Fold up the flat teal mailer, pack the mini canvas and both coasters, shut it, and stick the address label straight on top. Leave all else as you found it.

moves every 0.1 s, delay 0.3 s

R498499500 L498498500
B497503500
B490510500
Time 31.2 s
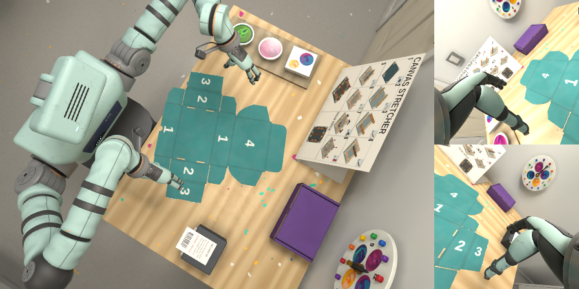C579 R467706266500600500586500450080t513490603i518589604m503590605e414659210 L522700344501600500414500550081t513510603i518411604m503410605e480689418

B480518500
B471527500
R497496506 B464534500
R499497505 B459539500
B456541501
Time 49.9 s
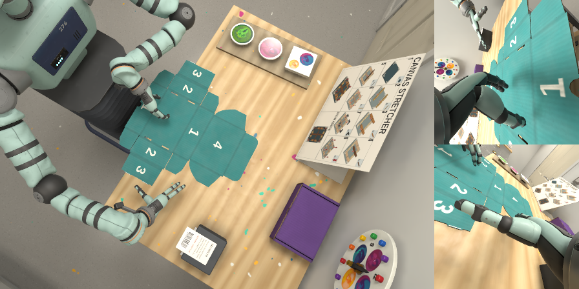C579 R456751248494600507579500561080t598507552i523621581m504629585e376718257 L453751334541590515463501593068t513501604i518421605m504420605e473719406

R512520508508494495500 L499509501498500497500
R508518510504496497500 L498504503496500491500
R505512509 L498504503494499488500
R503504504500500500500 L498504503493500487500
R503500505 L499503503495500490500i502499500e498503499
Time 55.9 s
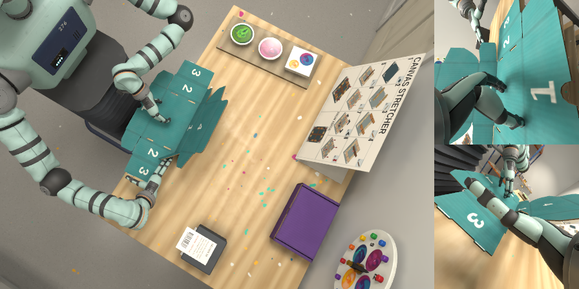C579 R451756266506599511543487590080t603515534i520621581m504629585e374727262 L453757331541590515462502592068t511500604i513419605m503421605e472721405

R508505525501499500500m503501498e509510513
R505503515i499499501m503501497
R500500503m501501497
R489500490m498500498
R479500479m496500501
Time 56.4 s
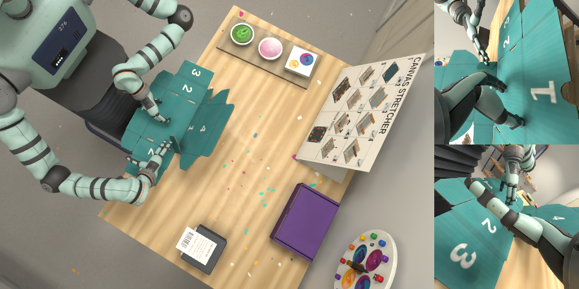C579 R452756282504600508543491590080t603515534i523621581m505629586e373731266 L453757331541590515462502592068t511500604i513419605m503421605e472721405

R476500471m494497505
R476501470501501500500m495494508
R468502490506504498500m500499502
R458503514510507494500m503502498e449522513 L500502502
R454504526512508493500e442527525 L501492501502503502500
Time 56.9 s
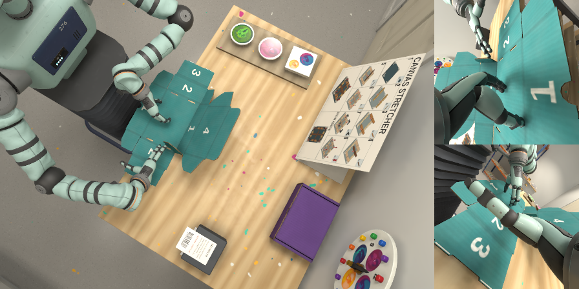C579 R445756275505600508543491590080t603515534i522621581m502629585e367731263 L453757331541590515462502592068t511500604i513419605m503421605e472721405

R455505532513509493500e443525532 L504482499502508504500
R461508538513508493500e449524540 L510484494501518508500t501501500m501499500
R467511543512506493500e457523548 L514494491501528512500
R472513546510506493500 L517498490500532513500
R475514547510506493500 L519499489499533514500
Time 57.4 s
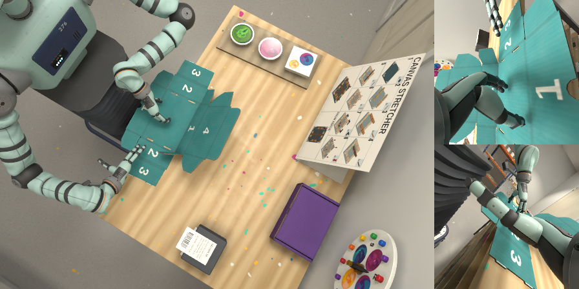C579 R424759281517596524552471581080t603515534i522621581m503629586e340740271 L454754331540591514467500594066t512500604i517420605m503421605e474717406

R479516544509504494500 L519501488499533514500
R484520540508503495500 L517503488498529512500
R490524533506504495500e491506550 L511510491498517508500
R496526525504504497500e498504542 L504516497
R504523514502503499500e504503518 L500512501
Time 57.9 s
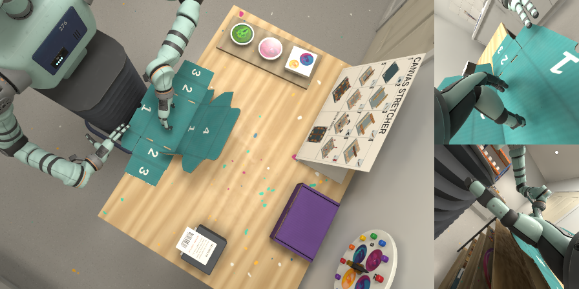C579 R409766305533586538555450567080t603515534i522621581m504629586e319750300 L462754325521598499525496597067t513500604i518421605m504420605e483702416

R513518502e509503496
R520511493500501500500e516505487 Li501500500
R522504490 Lt501502500
R514500493 L500507501
Lt501501501i502499500
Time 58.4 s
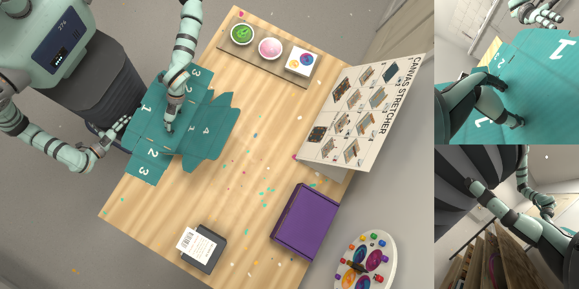C579 R410779316540582542555442560080t603515534i522621581m504629586e319752316 L464757322513599494539500592067t512500604i516420605m504420605e482703416

R500498500
hold
R500496500 L500507502500501500500t502501500
R498484500499500501500 Li502498500
R498472500498500502500 Li502498500
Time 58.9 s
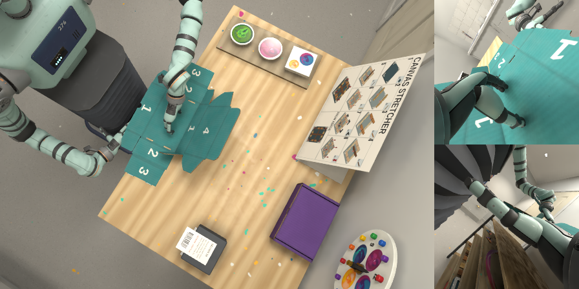C579 R416781313540582542556442560080t603515534i522621581m504629586e324753312 L464757322513599494539500592067t512501605i517421605m504420605e482703416

R504467498497500503500
R511467493496500503500m501503496e509500478
R517470490496500503500m501505493e518501474 Li502498500
R522475487496500504500m500507490e524499470
R527483485495500505500m496511485e529498470 Lt502501499
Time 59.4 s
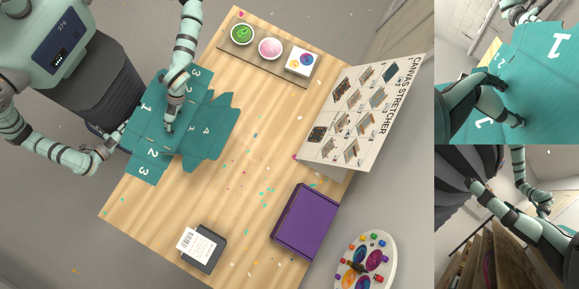C579 R415773313538584540558446561080t603515534i522621581m503627588e322752307 L464757322513599494540500592068t513501605i518421605m504420605e482702416

R529492484495501504500m489512483e532498475 Li502498500
R527502486497501503500m482508488e527500485
R522509489m482500499e521500494
R513507494500501501500m483493508e512501499
R502501498m489493509
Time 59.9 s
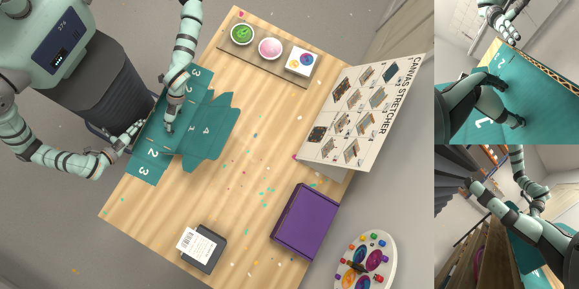C579 R428761305530590531561457567080t603515534i522621581m509633579e336752292 L464757322513599494540501592068t513501604i518421605m504420605e482703416

R488495505501501500500m499492511 Lt501501501
R477491511502501499500m512490515
R471497512503501498500m517486518
R468507511504500496500m517485519e467501524
R466517504504499497500m517484519e467499525 Li501498500
